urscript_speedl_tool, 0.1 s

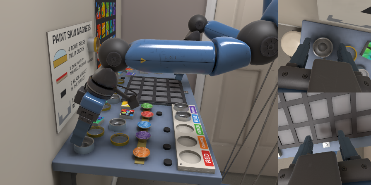R 182 290 967, -25 97 2, 9 0 100, 58. L -135 318 518, -39 92 3, 9 0 100, 63. Base. Camera 362, 1 36 93, 100 -4 0

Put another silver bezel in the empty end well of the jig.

speedl(in_tool([0.000, 0.000, 0.000, 0.00, 0.00, 0.00]), a=5) # right
rq_move(96) # right
speedl(in_tool([-0.012, 0.000, 0.031, 0.00, 0.00, 0.00]), a=5) # left
rq_move(84) # left
set_base([0.000, 0.000, 0.00])
